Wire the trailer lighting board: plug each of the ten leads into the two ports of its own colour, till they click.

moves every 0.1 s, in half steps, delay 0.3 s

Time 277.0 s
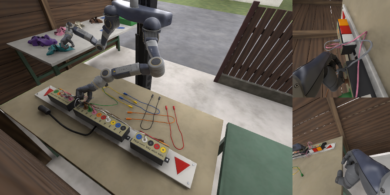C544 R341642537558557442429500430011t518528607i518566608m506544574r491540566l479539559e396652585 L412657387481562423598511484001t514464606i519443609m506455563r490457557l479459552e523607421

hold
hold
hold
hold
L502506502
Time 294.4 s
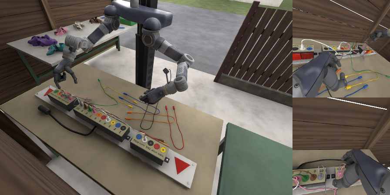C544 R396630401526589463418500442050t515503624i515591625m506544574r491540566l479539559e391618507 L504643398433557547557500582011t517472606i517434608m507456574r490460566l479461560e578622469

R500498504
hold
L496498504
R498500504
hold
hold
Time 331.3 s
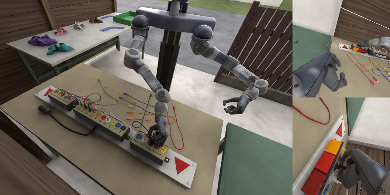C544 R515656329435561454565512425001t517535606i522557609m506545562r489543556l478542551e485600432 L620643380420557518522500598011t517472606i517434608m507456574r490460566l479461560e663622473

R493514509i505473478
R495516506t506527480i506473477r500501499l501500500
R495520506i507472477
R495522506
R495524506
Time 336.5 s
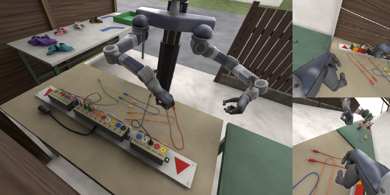C544 R536648383503600503597497474011t517529607i518566608m506543574r490540566l479539559e455602443 L620643380420557518522500598011t517472606i517434608m507456574r490460566l479461560e663622473

R520552558536476500500
R515560546528482501500
R509562531516488502500
R504558517e522522498
R499542506
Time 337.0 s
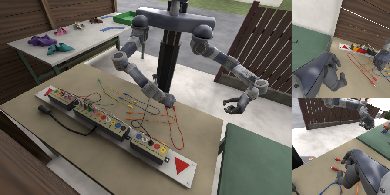C544 R542659401501591541600499500011t517529607i518566608m506543574r490540566l479539559e467609438 L620643380420557518522500598011t517472606i517434608m507456574r490460566l479461560e663622473

R498518502500500500500
hold
hold
R508512505
R515526506
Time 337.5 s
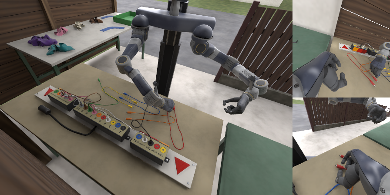C544 R543670404498589545600500504011t517529607i518566608m506543574r490540566l479539559e473615438 L620643380420557518522500598011t517472606i517434608m507456574r490460566l479461560e663622473

R515532506500498500500
R510530505
R504526504
R500518502
R498508502
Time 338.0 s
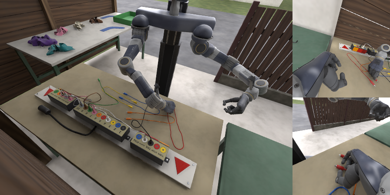C544 R545676404498589546600500505011t517529607i518566608m506543574r490540566l479539559e476617438 L620643380420557518522500598011t517472606i517434608m507456574r490460566l479461560e663622473

hold
hold
hold
Rt499499500
Rt499505500i500495500
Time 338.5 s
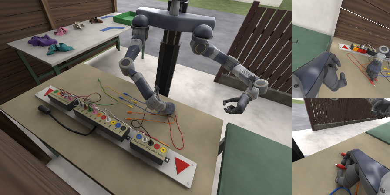C544 R546679405498589545600500505011t518529606i518566608m506543574r490540566l479539559e477619438 L620643380420557518522500598011t517472606i517434608m507456574r490460566l479461560e663622473

hold
Ri500495500
Ri501495500
Ri501495500
Rt500502500i501495500
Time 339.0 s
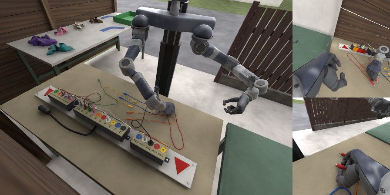C544 R546679405498589545600500505006t518532606i518562608m506543574r490540566l479539559e477619438 L620643380420557518522500598011t517472606i517434608m507456574r490460566l479461560e663622473

Rt500500499i500498499
Rt500505498i501495497m500500497r500500497l500500498
Rt500509495i501491494
Rt501511495i502489494m500500497r500500497l501500497
Rm500500497r500500497
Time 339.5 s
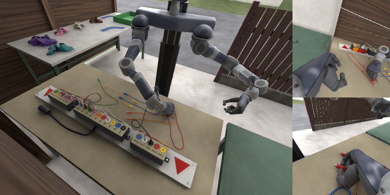C544 R546679405498589545600500505003t518533606i519558608m506543574r490540566l479539559e477619438 L620643380420557518522500598011t517472606i517434608m507456574r490460566l479461560e663622473

Rm500500497r500500497l501500498
Rm500500497r500500497l500500498
Rm500500497r500500497l500500498
hold
Rm500500497r500501497l500501498
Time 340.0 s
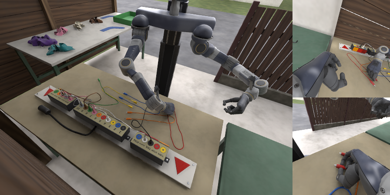C544 R546679405498589545600500505000t518535605i520557607m506543569r490540561l479539555e477619438 L620643380420557518522500598011t517472606i517434608m507456574r490460566l479461560e663622473

R500486504
R500460504e489478495
R498432502494504499500t500508496i500491495m500501498r499501499l500501499
R496414500484510500500t500505498i499494497
R493408491472516501500t500503499i500495498r499501499l500501499
R488408477462522500500m500501499r500502499e434448513
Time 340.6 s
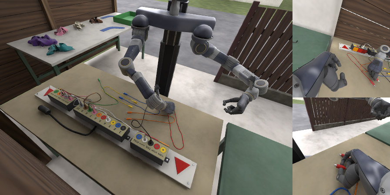C544 R546675405498589545600500505000t518535605i520557607m506543565r491541557l479540552e476617438 L620643380420557518522500598011t517472606i517434608m507456574r490460566l479461560e663622473

R482420458455526503500e440444516
R480442445453528507500e454448513
R479462437451528509500e466460512
R479476433451528511500e477462510
R479486433450528513500t501505498e485454504
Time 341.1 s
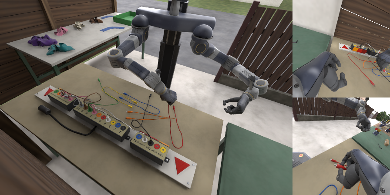C544 R544653398502598518599501488002t518534606i519557608m506545562r490543556l478542551e460605441 L620643380420557518522500598011t517472606i517434608m507456574r490460566l479461560e663622473

R479492435452528517500e498454498 Le500506498
R479494435453528521500t501506497i501493496
R483492434453528523500t500507496i501492495
R481496432455530525500t501508496i502491495
R482494428457530526500t501509496i502490495
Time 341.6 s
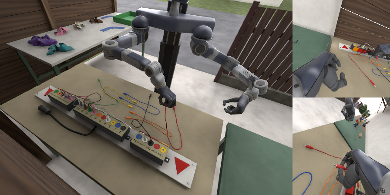C544 R537647378489596474592501462002t518534606i519557608m506545562r490543556l478542551e454593442 L620643380420557518522500598011t517472606i517434608m507456574r490460566l479461560e663623473

R480494421459528530500t501511495i502490494
R477496415460528532500
R477496413462528532500i502490494e582518471
R475498411469526529500e585518475 Le498498496
R473504413477518524500e576524484
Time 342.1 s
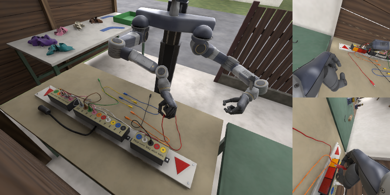C544 R532644357458573446579501439001t518535606i519556607m506545562r490543556l478542551e465589437 L620643380420557518522500598011t517472606i517434608m507456574r490460566l479461560e663623473

R469512414486512515500e565532491
R470522428e553536494
R475534453498502502500e538534498
R484532476e526526501
hold
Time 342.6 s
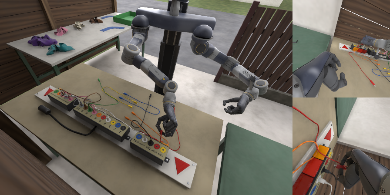C544 R525643332434547441566500425001t517535606i520556608m506545562r490543556l478542551e485595431 L620643380420557518522500598011t517472606i517434608m507456574r490460566l479461560e663623473

Rt501507496i500493496
Rt501504498i499496498
hold
hold
R498500502
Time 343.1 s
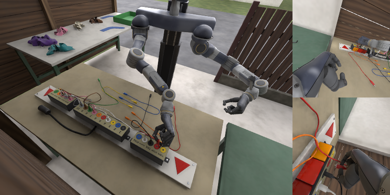C544 R522649325433546441566500425002t517535606i520556608m506545562r490543556l478542551e490599431 L620643380420557518522500598011t517472606i517434608m507456574r490460566l479461560e663623473

R498500502
R498506504494500499500
R498512504488500499500
R498516502488500499500
R500514502488500499500t500505498i501494497
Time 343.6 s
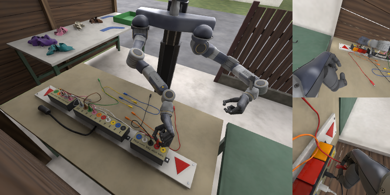C544 R521649325433546442565500424002t518534606i518557608m506545562r490543556l478542551e490600431 L620643380420557518522500598011t517472606i517434608m507456574r490460566l479461560e663623473

R500510504
R500506504
R500504502
R500506502
R498506504
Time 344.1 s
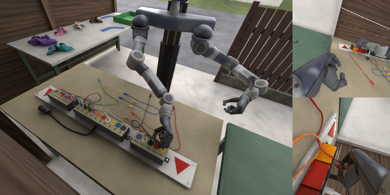C544 R521653325433541438565492425002t518534606i518557608m506545562r490543556l478542551e491603432 L620643380420557518522500598011t517472606i517434608m507456574r490460566l479461560e663623473

R500508504500500498500
R498510504509500491500t501507497i501493497
R500510504518498482500t502508497i502492496
R498508504521496476500t502509496i502491495
R498506504521496476500t502510496i502490495
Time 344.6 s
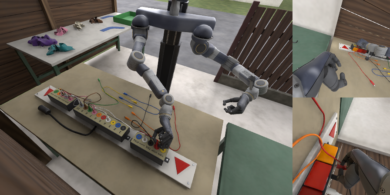C544 R521654325433541438565492425002t517534606i518557608m506545562r490543556l478542551e491604432 L620643380420557518522500598011t517472606i517434608m507456574r490460566l479461560e663623473

R500506504514498483500t503511495i502488494
Ri502488493
Ri500487492
Rt503511494i496488492
hold
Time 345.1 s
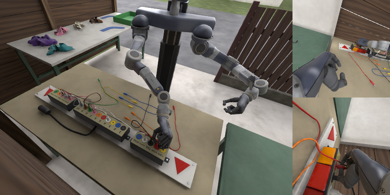C544 R522656325443561444565492425001t516535606i521557609m506545562r490543556l478542551e487603432 L620643380420557518522500598011t517472606i517434608m507456574r490460566l479461560e663623473

hold
hold
Rt503512494i494490494
Rt503515492i494488492m500500501
R496504504498500498500t505523485i496480485r500500501l500500501
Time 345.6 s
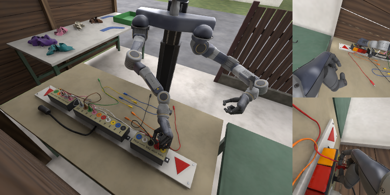C544 R522656325444561444566492425000t516535606i527556608m506545562r490543556l478542551e487603432 L620643380420557518522500598011t517472606i517434608m507456574r490460566l479461560e663623473

R496504504496500498500t507527480i501474478
R494504503i504472476r499500500e500500500
R492508503t508528479i506472476r500500499l500500499e504500498
R492512503e504504500
R494516503
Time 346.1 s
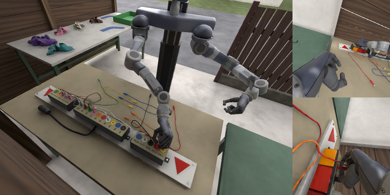C544 R523657325445561443566490425001t514536606i520558609m506545563r490543557l478542552e486604432 L620643380420557518522500598011t517472606i517434608m507456574r490460566l479461560e663623473

R494518503
R494522503
hold
hold
Rt508522484i505478483m500500499
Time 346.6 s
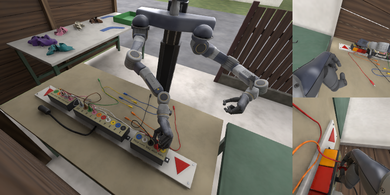C544 R523657326445561443566489425000t512537606i518559609m506545563r490543556l478542551e487603432 L621643381420557518522500598011t517472606i517434608m507456574r490460566l479461560e663623473

hold
R492508501i505478482
Rt509524482i506477480
R492506501
R492504499500502500500
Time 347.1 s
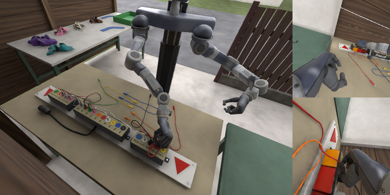C544 R523659326445561443566490425000t513542604i520550606m506545562r490543556l478542551e487604432 L620643381420557518522500598011t517472606i517434608m507456574r490460566l479461560e663623473

Rt509525481i506476479
Rt509525480
R498498502i506476478
Rt509525479
Ri506476477
Rt509526479
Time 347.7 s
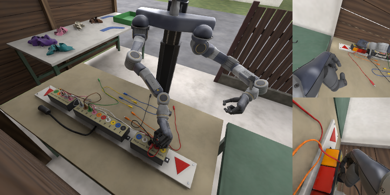C544 R523659326445561444565490425000t513543605i520550607m506545562r490543556l478542551e487604432 L620643380420557518522500598011t517472606i517434608m507456574r490460566l479461560e663623473

Ri506476477
hold
Rt510525478i507475476
Rt510525478
hold
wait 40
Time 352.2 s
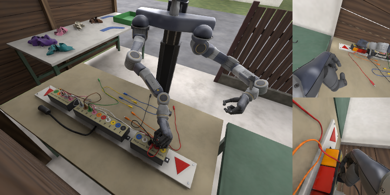C544 R523659325445561444565490425000t513544606i519550608m506545562r490543556l478542551e487604432 L620643380420557518522500598011t517472606i517434608m507456574r490460566l479461560e663623473

hold
hold
hold
hold
hold
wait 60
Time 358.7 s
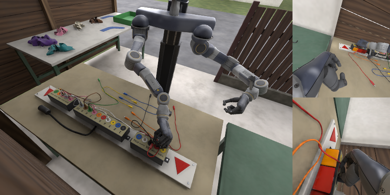C544 R523659325445561444565490425000t513544606i519550608m506545562r490543556l478542551e487604432 L620643380420557518522500598011t517472606i517434608m507456574r490460566l479461560e663623473

hold
hold
hold
hold
hold
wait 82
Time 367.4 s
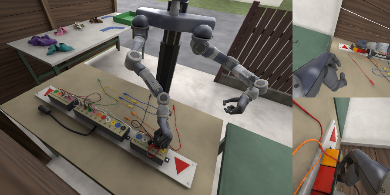C544 R523659325445561444565490425000t513544606i519550608m506545562r490543556l478542551e487604432 L620643380420557518522500598011t517472606i517434608m507456574r490460566l479461560e663623473

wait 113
Rt509524479i506476477m500500501
Rt508514490i504486487m500500502r500499502l501499502
Rt506497498i500504497m500499507r500499503l501498505
Rt504486501i498515500r500499506l501497506
Rt504485502i498517501r500499505l501499506
Rt502488502i498515501m500500502
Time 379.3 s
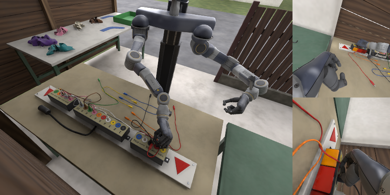C544 R523659325444561444565490425000t513544606i520550608m506545563r490542556l478541551e487604432 L620643380420557518522500598011t517472606i517434608m507456574r490460566l479461560e663623473

Ri499509500m500499505r500500502l500500502
Ri499503500r500500502l500500501
R503494506i500498501l500500501
R514480520t501498501i500496501r500500502
R525458533t501499500
